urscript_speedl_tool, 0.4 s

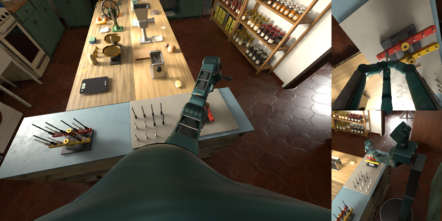R 262 594 530, 0 100 0, -75 0 -66, 0, tips 0 -7 152, 8 4 152, -8 5 152. Base. Camera 774, 0 85 53, 100 0 0

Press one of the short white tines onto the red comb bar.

speedl(in_tool([0.001, -0.001, -0.050, 0.00, 0.00, 0.00]), a=5)
rq_move(249)
set_thumb([0.000, -0.021, 0.008])
set_index([0.030, 0.016, 0.015])
set_middle([-0.028, 0.016, 0.014])
set_base([0.000, 0.000, 0.000])
